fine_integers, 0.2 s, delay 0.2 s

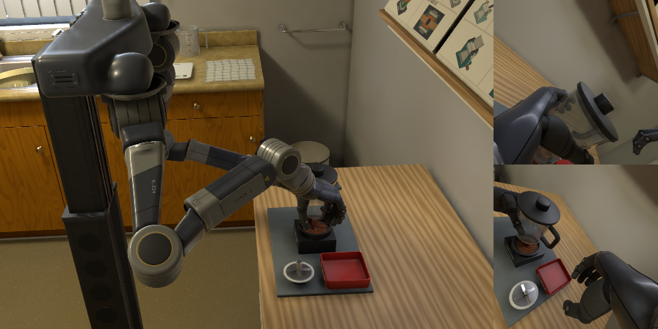R 450 -218 226, 0 0 -100, 87 50 0, 39, tips 15 19 124, 21 74 125, 4 74 125, -13 74 122, -27 76 110. L 489 -26 174, 24 -97 0, -97 -24 0, 90, tips 12 7 124, 21 -102 124, 4 -93 126, -13 -95 121, -29 -105 102. Base. Camera 272 -1165 929, 2 87 -50, 100 -5 -4
44968,-21753,22579,-15739,-27163,-68,3918,1465,1939,12391,2100,7363,12493,424,7350,12476,-1272,7449,12161,-2741,7632,10953,48870,-2629,17424,13883,-10891,13873,8985,1208,720,12409,2093,-10203,12447,385,-9327,12574,-1250,-9463,12139,-2858,-10523,10167,0,0,0

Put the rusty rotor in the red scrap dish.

45106,-20993,22277,-15739,-27165,-66,3967,1448,1909,12393,2101,7302,12499,425,7370,12482,-1275,7435,12160,-2726,7614,10961,50164,6526,17896,12981,-11471,13007,7600,1392,-722,12723,2063,-9546,12615,468,-8284,12481,-1251,-9416,12143,-2857,-10475,10238,-6,2,0
